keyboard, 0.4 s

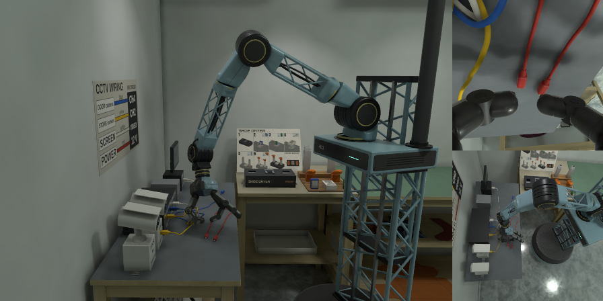R -69 558 1269, 12 88 -45, 99 -12 4, 19, tips 0 -22 158, 30 125 157, 0 20 160, -30 125 157. Camera 611, 0 21 98, 100 -1 0

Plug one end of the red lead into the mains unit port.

> d2 f32 s9 q1
